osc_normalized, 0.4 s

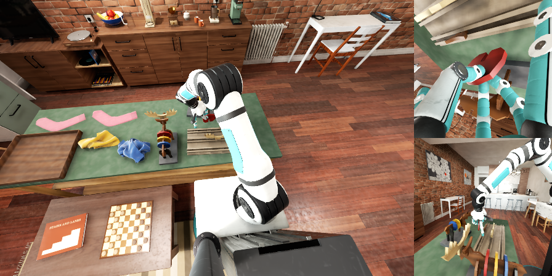R 646 115 163, 9 -49 -87, 98 19 -1, 7, tips 0 -9 146, 100 -32 140, 7 11 145, -6 11 146, -96 -31 141. Camera 41 181 896, 51 -6 -86, -11 -99 0

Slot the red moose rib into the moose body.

[0.181, -0.004, 0.204, 0.002, 0.000, 0.438, 0.94, 0.000, 0.000, 0.000, 0.000, 0.000, 0.000, 0.000, 0.000, 0.000, 0.000, 0.000, 0.000, 0.024, 0.007, 0.008]
